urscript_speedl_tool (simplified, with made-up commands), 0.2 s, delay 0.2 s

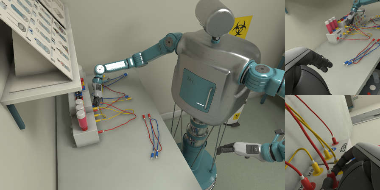R -310 880 964, -41 88 -24, 34 -9 -94, 2, tips 23 35 105, 18 60 109, 7 45 62. L 373 727 497, -9 92 37, 98 15 -15, 96, tips 15 12 123, 21 -106 124, 4 -106 125. Base. Camera 978, 0 64 77, 100 0 0

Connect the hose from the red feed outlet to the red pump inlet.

right: speedl(in_tool([0.036, -0.005, -0.012, 0.04, 0.28, 0.05]), a=5)
right: rq_move(226)
right: set_thumb([-0.021, -0.025, 0.008])
right: set_index([-0.006, 0.021, -0.002])
right: set_middle([0.000, -0.005, 0.030])
left: speedl(in_tool([0.000, 0.000, 0.000, 0.00, 0.00, 0.00]), a=5)
left: rq_move(0)
left: set_thumb([0.000, 0.000, 0.000])
left: set_index([0.000, 0.000, 0.000])
left: set_middle([0.000, 0.000, 0.000])
set_base([0.000, 0.000, 0.00])
